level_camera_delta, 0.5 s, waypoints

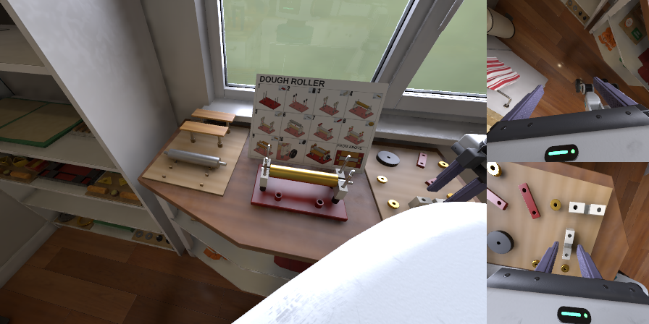R 543 429 295, 0 100 0, -14 0 -99, 47. L -439 300 0, 0 100 0, 80 0 61, 128. Head -30 45. Camera 1363, 0 71 71, 100 0 0

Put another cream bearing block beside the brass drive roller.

R500538500500500500491 L500500500 E501500
